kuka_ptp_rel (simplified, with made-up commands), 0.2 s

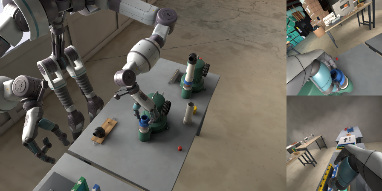R joints 22 66 2 127 22 -79 123, 663 -498 418, 74 21 -64, 26 -96 -1, 35, tips 21 20 153, 22 96 155, 9 55 93. L joints 96 25 -101 107 38 -88 110, 673 -29 173, 0 -2 -100, -94 -34 0, 50, tips 21 -23 153, 34 -93 154, 9 -93 154. Torso joints 514. Base. Camera 1171 -657 1125, -45 55 -70, 77 64 1

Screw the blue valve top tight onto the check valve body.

R: GRIP(35.2)
L: PTP_REL {A1 -2.55, A2 -5.06, A3 3.70, A4 -6.27, A5 5.80, A6 -13.14, A7 16.12}
L: GRIP(50.6)
